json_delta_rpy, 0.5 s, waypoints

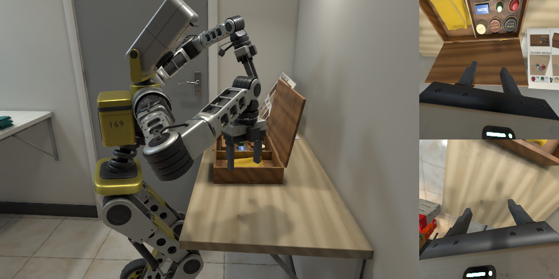R 271 -377 964, 0 0 -100, 97 24 0, 80. L 463 8 1141, 32 -22 -92, 59 81 1, 52. Base. Camera -33 -1083 1311, 26 90 -34, 96 -28 -1

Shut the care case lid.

{"left": {"position": {"x": 60.4, "y": -108.8, "z": 59.4}, "rotation": {"roll": -7.8, "pitch": -9.6, "yaw": 18.2}}}
